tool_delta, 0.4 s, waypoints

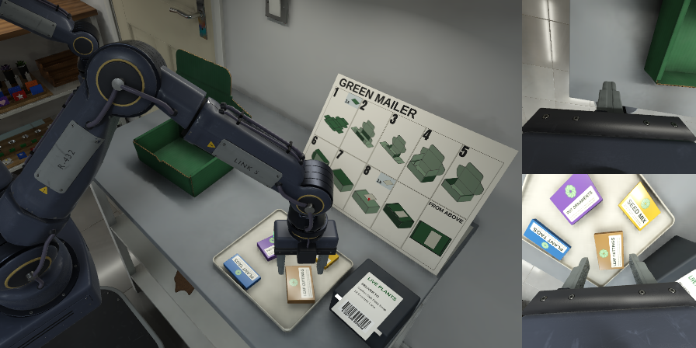R 83 642 421, 0 100 0, 100 0 1, 66. L -421 599 875, 0 100 0, 77 0 -64, 0. Base. Camera 711, 0 68 73, 100 -1 0

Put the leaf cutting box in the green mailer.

R500500535500500500503 L501500501500500500558 B500500500
